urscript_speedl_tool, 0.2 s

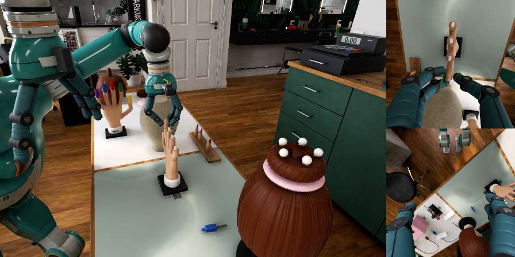R -213 192 349, 0 100 0, 32 0 95, 126, tips 0 -75 146, 12 74 147, -12 74 147. L -79 322 646, 7 100 -2, -93 5 -36, 9, tips 0 13 143, 12 -18 146, -12 -9 144. Camera 533, 1 47 88, 100 -2 0

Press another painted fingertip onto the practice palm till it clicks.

speedl(in_tool([0.000, 0.000, 0.000, 0.00, 0.00, 0.00]), a=5) # right
rq_move(0) # right
set_thumb([0.000, 0.000, 0.000]) # right
set_index([0.000, 0.000, 0.000]) # right
set_middle([0.000, 0.000, 0.000]) # right
speedl(in_tool([0.000, 0.000, 0.000, 0.00, 0.00, 0.00]), a=5) # left
rq_move(227) # left
set_thumb([0.000, 0.000, 0.000]) # left
set_index([0.000, -0.005, 0.002]) # left
set_middle([0.000, -0.005, 0.002]) # left
